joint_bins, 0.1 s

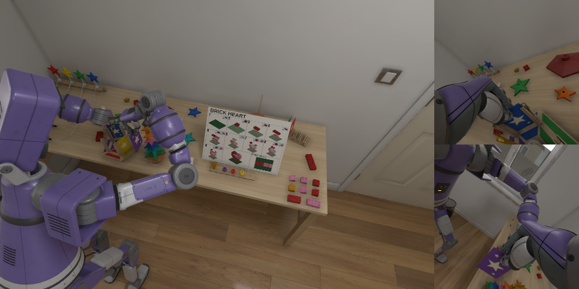R joints 91 46 -38 109 111 -94 -35, 417 -124 1103, -1 8 -100, -13 99 8, 0, tips 15 39 124, 24 52 126, 7 52 125, -10 43 55. L joints 121 27 -120 99 52 -81 123, 564 146 881, 5 5 -100, -76 -64 -7, 0, tips 15 -40 124, 25 -53 125, 7 -54 125, -10 -43 56. Torso joints 432. Base. Camera -99 -650 1909, 57 18 -80, 32 -95 2

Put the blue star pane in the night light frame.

128 128 128 128 128 128 128 1 128 128 128 128 128 128 128 128 128 128 128 128 128 127 125 127 128 130 130 0 128 128 128 128 128 128 128 128 128 128 128 128 128 128 128 128
